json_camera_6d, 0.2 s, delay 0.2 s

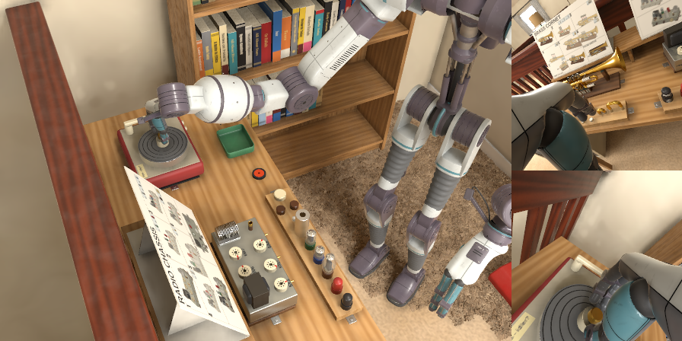R -299 -118 1789, 0 66 75, -45 -67 59, 34, tips 21 31 153, 33 85 155, 9 85 155. L 468 277 1343, 1 66 75, 68 -55 48, 119, tips 21 14 152, 30 -130 154, 6 -130 154. Base. Camera 1404, 0 -66 -75
{"right": {"position": [-0.299, -0.118, 1.789], "rotation": [-0.895, 0.331, -0.298, -0.445, -0.672, 0.592], "gripper": 0.034, "thumb": [0.021, 0.031, 0.153], "index": [0.033, 0.085, 0.155], "middle": [0.009, 0.085, 0.155]}, "left": {"position": [0.468, 0.277, 1.343], "rotation": [-0.734, -0.505, 0.453, 0.679, -0.553, 0.483], "gripper": 0.119, "thumb": [0.021, 0.014, 0.152], "index": [0.030, -0.130, 0.154], "middle": [0.006, -0.130, 0.154]}, "base": [0.000, 0.000, 0.000]}

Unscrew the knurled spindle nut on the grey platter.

{"right": {"position": [-0.299, -0.118, 1.789], "rotation": [-0.894, 0.336, -0.297, -0.448, -0.673, 0.588], "gripper": 0.030, "thumb": [0.021, 0.034, 0.153], "index": [0.033, 0.082, 0.155], "middle": [0.009, 0.082, 0.155]}, "left": {"position": [0.468, 0.276, 1.342], "rotation": [-0.734, -0.505, 0.453, 0.679, -0.552, 0.484], "gripper": 0.119, "thumb": [0.021, 0.013, 0.152], "index": [0.030, -0.130, 0.154], "middle": [0.006, -0.130, 0.154]}, "base": [0.000, 0.000, 0.000]}
